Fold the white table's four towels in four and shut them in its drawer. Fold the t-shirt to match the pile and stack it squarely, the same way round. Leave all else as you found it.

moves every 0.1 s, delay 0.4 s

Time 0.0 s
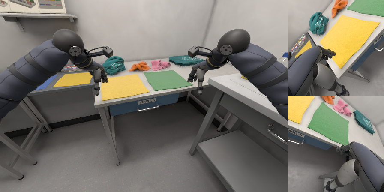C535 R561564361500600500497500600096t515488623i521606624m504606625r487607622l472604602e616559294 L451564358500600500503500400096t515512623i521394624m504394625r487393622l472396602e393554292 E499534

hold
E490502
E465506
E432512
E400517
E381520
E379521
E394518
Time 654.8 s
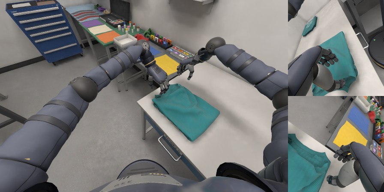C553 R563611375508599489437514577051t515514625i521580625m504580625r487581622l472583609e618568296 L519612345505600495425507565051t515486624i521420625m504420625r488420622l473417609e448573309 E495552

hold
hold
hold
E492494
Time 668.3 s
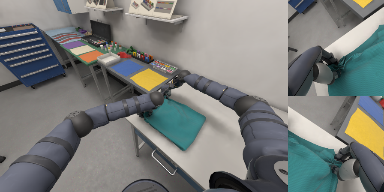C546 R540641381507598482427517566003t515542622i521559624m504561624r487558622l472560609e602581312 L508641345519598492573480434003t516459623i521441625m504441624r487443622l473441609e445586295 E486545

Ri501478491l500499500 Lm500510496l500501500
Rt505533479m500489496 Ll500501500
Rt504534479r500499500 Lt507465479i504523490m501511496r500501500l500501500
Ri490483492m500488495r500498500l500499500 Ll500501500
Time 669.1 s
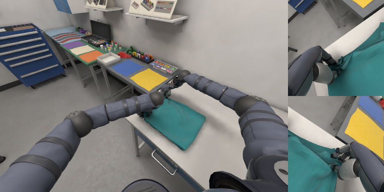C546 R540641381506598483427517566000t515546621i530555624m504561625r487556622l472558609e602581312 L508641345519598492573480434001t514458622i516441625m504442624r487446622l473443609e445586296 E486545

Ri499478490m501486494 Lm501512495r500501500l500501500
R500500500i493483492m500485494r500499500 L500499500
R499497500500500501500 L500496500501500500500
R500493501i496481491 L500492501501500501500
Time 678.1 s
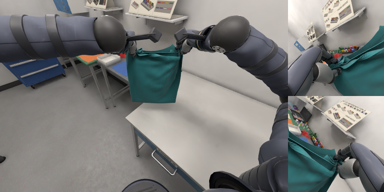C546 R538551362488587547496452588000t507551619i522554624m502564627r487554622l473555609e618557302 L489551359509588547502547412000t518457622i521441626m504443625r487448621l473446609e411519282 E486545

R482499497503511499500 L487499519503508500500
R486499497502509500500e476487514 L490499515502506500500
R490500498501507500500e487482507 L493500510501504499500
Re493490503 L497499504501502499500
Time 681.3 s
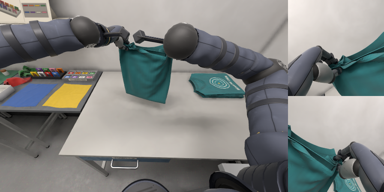C546 R526551360504584553522447582000t506551619i522553624m502564627r487555622l473555609e591549323 L479550374520584550484553417000t520456622i521440626m504443625r487449621l473446609e399527276 E486545

B500500430
B500500434
B500500439
B500500445
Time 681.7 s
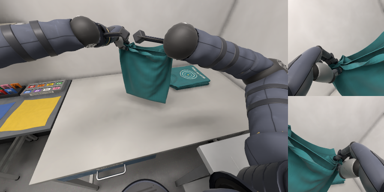C546 R526551360504584553522447582000t505552619i522552623m502565627r487555622l473555609e591549323 L479550374520584550484553417000t520456622i521440626m504443625r487449621l473446609e399527277 E486545

B500500451
B500500457
L498500499 B500500464
R499499500i498484492 B500500471
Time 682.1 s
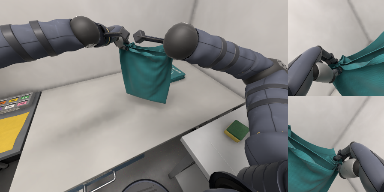C546 R526550360504584553522447582000t505552619i522552623m502565627r487555622l473555609e592549322 L479550374520584550484553417000t520456622i521440626m504443625r487449621l473446609e400527278 E486545

R498499500 B500500479
B500500486
R498500499 L498499500
hold
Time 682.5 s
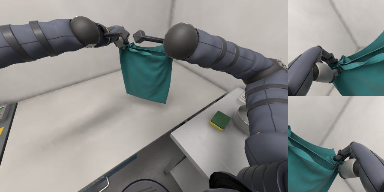C546 R526550360504584553522447582000t505552619i522552623m502565627r487555622l473555609e593549321 L479550374520584550484553417000t520456622i521440626m504443625r487449621l473446609e400527279 E486545

hold
hold
hold
hold
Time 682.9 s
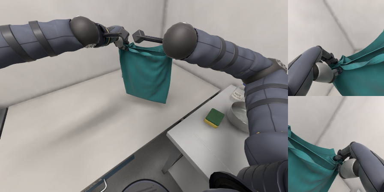C546 R526550360504584553522447582000t505552619i522552623m502565627r487555622l473555609e594549320 L479550374520584550484553417000t520456622i521440626m504443625r487449621l473446609e401527280 E486545

hold
hold
hold
hold
hold
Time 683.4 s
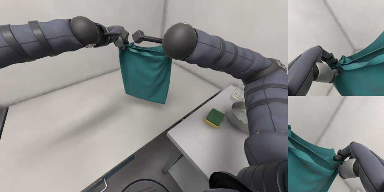C546 R526550360504584553522447582000t505552619i522552623m502565627r487555622l473555609e594549321 L479550374520584550484553417000t520456622i521440626m504443625r487449621l473446609e401527280 E486545

hold
E495502
E476512
E446527
E419540
E410545
E423538
hold
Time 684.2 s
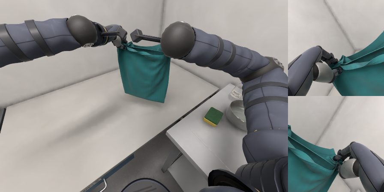C547 R522550360503584554520447582000t505552619i522552623m502565627r487555622l473555609e591549323 L475550373519584550486553416000t520456622i521440626m504443625r487449621l473446609e400527277 E484546

hold
hold
hold
hold
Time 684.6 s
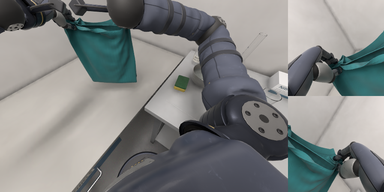C557 R476547361484584551491447584000t505552619i522552623m502565627r487555622l473555609e554545349 L427546357501584554515553417000t520456622i521440626m504443625r487449621l473446609e389523241 E465556

hold
hold
R492500495e494489499 L493500495
R484500490501499500500e488481498 L484500490501500500500
R476499484502499500500e479478497 L474499484502500500500
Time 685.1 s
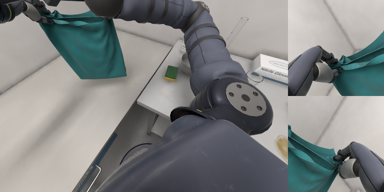C559 R466546359480584550485447583000t505552619i522552623m502565627r487555622l473555609e544545353 L418546351497584554521553418000t520456622i521440626m504443625r487449621l473446609e389522232 E460558

R470499480502499501500e471475494 L468500481502499501500
R467499479502499501500e468476493 L467500480502499501500
R468499480503499500500e466479491 L468501481502500501500
R469500480502499500500e466482489 L469500481502500500500
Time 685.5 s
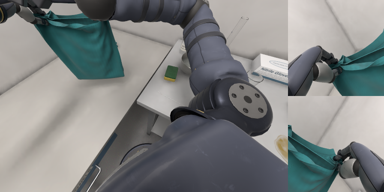C559 R461546356480584551484446583000t505552619i522552623m502565627r487555622l473555609e542540353 L413545348496584555521554419000t520456622i521440626m504443625r487449621l473446609e387523229 E460558

R469500480502498501500e467485488 L468500481502500500500
R468499480502498501500e468485486 L467499481502500501500
R468499480502499501500e469481483 L468500481502499501500
R468500480502499501500e471476479 L468500480502499500500
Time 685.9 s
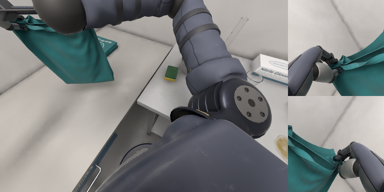C559 R447546347479582554483443580000t505552619i522552623m502565627r487555622l473555609e528530350 L399546340495582557521557421000t520456622i521440626m504443625r487449621l473446609e382526218 E460558

R470500481502498501500e474475477 L469499481502500500500
R477499484502499500500e480479479 L475499485502500501500
R484499489501499500500e487483484 L484500490
R493499495e494491491 L493500496
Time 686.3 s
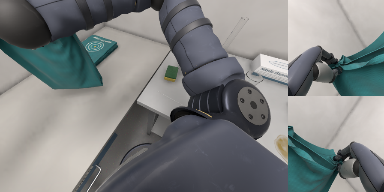C559 R433546338477580555482441578000t505552618i522552623m502565627r487555622l473555609e514523343 L385546332494580560522560423000t520456622i521440626m504443625r487449621l473446609e379528206 E460558

Re499497498
L501500501500500500500
hold
R500500500
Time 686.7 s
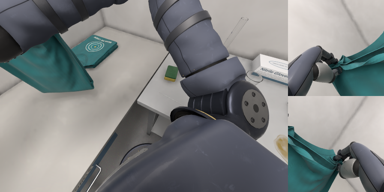C559 R424546332476579557481439577000t505552618i522552623m502565627r487555622l473555609e505514334 L376546326493578562521561424000t520456622i521440626m504443625r487449621l473446609e378530198 E460558

hold
hold
hold
B500500506
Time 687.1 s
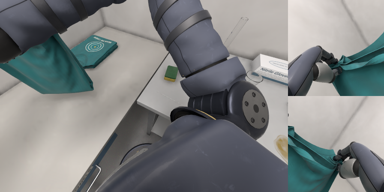C559 R423546332475579557481439577000t505552618i522552623m502565627r487555622l473555609e504513333 L375546326493578562521561424000t520456622i521440626m504443625r487449621l473446609e378530198 E460558

B500500519
R499500498501500500500 L499499498 B500500533
B500500535
R499499497 B500500524
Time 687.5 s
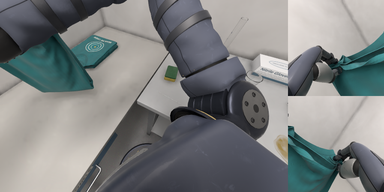C559 R423546332475579557481439577000t505552618i522552623m502565627r487555622l473555609e504513333 L375546326493578562521561424000t520456622i521440626m504443625r487449621l473446609e378530198 E460558

B504500509
R504499503 L504500503 B517500500
L502501505 B532500498
B543500499
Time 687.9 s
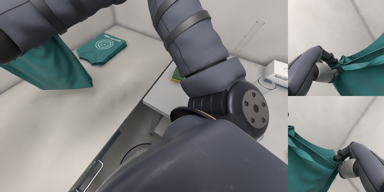C559 R423546332475578557481438576000t505552618i522552623m502565627r487555622l473555609e506513334 L375546325493578562521562424000t520456622i521440626m504443625r487449621l473446609e378530199 E460558

B545500500
B539500500
B526500500
hold
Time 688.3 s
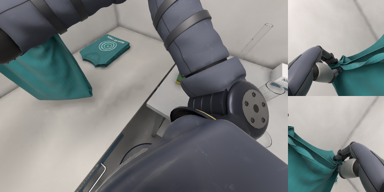C559 R423545332475578557481438576000t505552618i522552623m502565627r487555622l473555609e504513332 L375545326493578562521562424000t520456622i521440626m504443625r487449621l473446609e378530196 E460558

B502500500
hold
B501500500
B503500500
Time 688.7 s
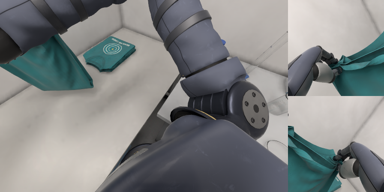C559 R424547332476579557481439577000t505552618i522552623m502565627r487555622l473555609e507513331 L376547325494579561522561424000t520456622i521440626m504443625r487449621l473446609e380530195 E460558

B505500500
B506500500
B506500500
B506500500
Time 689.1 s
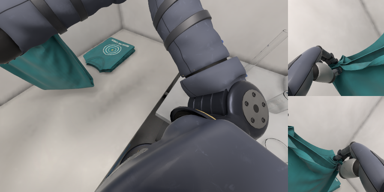C559 R423545332475578557481438576000t505552618i522552623m502565627r487555622l473555609e503513334 L375545326493578562521562424000t520456622i521440626m504443625r487449621l473446609e377530199 E460558

B507500500
B508500500
B509500501
B509500501
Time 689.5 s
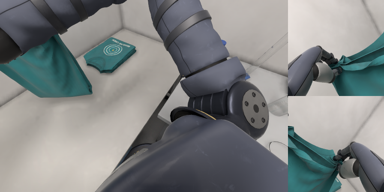C559 R423546332475578557481438576000t505552618i522552623m502565627r487555622l473555609e504513334 L375546326493578562521562424000t520456622i521440626m504443625r487449621l473446609e377530198 E460558

L501499499 B510500500
B510500500
B510500500
B510500500
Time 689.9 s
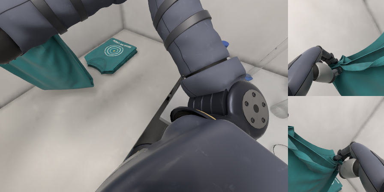C559 R423546332475578557481438576000t505552618i522552623m502565627r487555622l473555609e505513333 L375546326493579562521561424000t520456622i521440626m504443625r487449621l473446609e378530197 E460558

B511500500
B511500500
B511500500
B510500500
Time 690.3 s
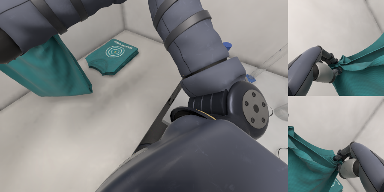C559 R423546332475578557481438576000t505552618i522552623m502565627r487555622l473555609e505513333 L375546326493578562521561424000t520456622i521440626m504443625r487449621l473446609e378530197 E460558

B510500500
B510500500
B510500500
B509500500
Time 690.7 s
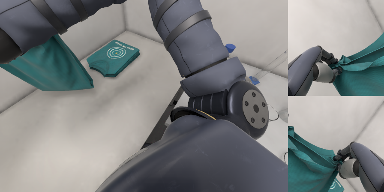C559 R423546332475578557481438576000t505552618i522552623m502565627r487555622l473555609e505513333 L375546326493578562521561424000t520456622i521440626m504443625r487449621l473446609e378530197 E460558

B509500500
B509500500
B508500500
B507500500
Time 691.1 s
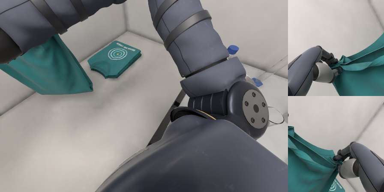C559 R423546332475578557481438576000t505552618i522552623m502565627r487555622l473555609e505513333 L375546326493578562521561424000t520456622i521440626m504443625r487449621l473446609e378530197 E460558

B506500500
B505500500
B504500500
B504500500
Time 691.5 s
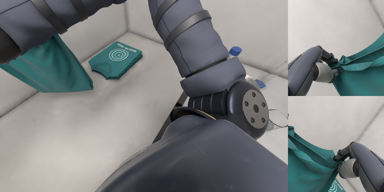C559 R423546332475578557481438576000t505552618i522552623m502565627r487555622l473555609e505513333 L375546326493578562521561424000t520456622i521440626m504443625r487449621l473446609e378530197 E460558

hold
B502500500
hold
hold
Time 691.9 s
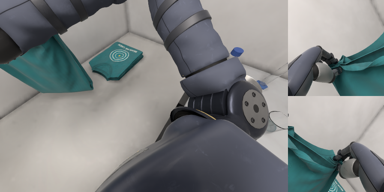C559 R423546332475578557481438576000t505552618i522552623m502565627r487555622l473555609e504513333 L375546326493578562521561424000t520456622i521440626m504443625r487449621l473446609e378530198 E460558

hold
hold
hold
hold
